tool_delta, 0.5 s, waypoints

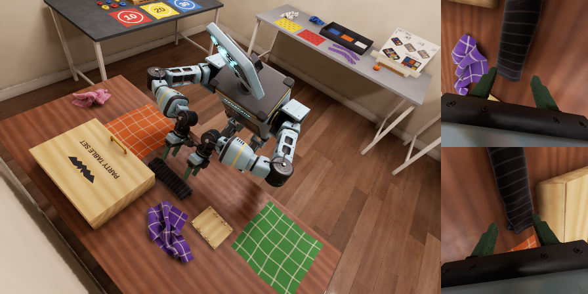R -71 923 673, -31 88 -35, -58 -47 -67, 62. L 36 926 577, -31 88 -36, 58 47 67, 62. Base. Camera 1005, 15 76 63, 98 -19 0

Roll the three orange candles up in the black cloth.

R500504488 L500497488
